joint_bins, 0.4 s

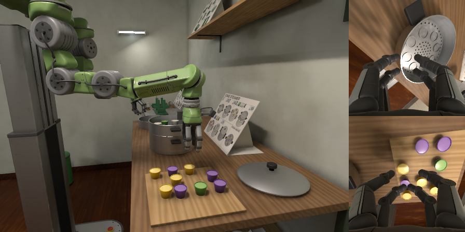R joints 18 7 67 25 137 125 -148, 555 -352 972, -1 0 -100, -6 -100 0, 50, tips 18 -33 147, 18 33 147, -18 8 147, -18 -8 147. L joints 60 -3 52 56 158 131 -133, 390 528 943, 35 -22 -91, 77 -48 42, 29, tips 18 23 146, 18 -23 146, -18 -23 146, -18 23 147. Torso joints 800. Base. Camera 364 -1035 1242, 18 96 -21, 98 -19 -2

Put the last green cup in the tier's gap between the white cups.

163 160 93 105 150 88 101 100 128 128 128 128 128 128 128 128 128 128 128 128 128 127 131 125 128 127 128 59 128 128 128 128 128 128 128 128 128 128 128 128 127 128 128 128
